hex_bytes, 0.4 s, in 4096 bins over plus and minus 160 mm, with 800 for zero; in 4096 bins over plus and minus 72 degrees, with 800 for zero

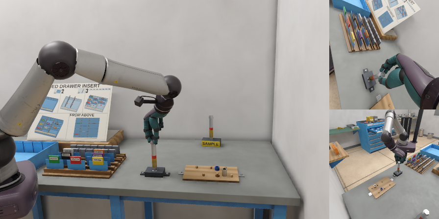R -57 331 998, 0 100 0, -50 0 86, 15, tips 15 30 125, 24 60 126, 6 61 126, -10 41 66, -22 39 60. Base. Camera 473, -1 21 98, 100 4 0

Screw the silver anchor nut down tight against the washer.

80081D7E2807809CF6FFF82B93977A7E37617BF7F57567AB8008007D880A8007D9800800800
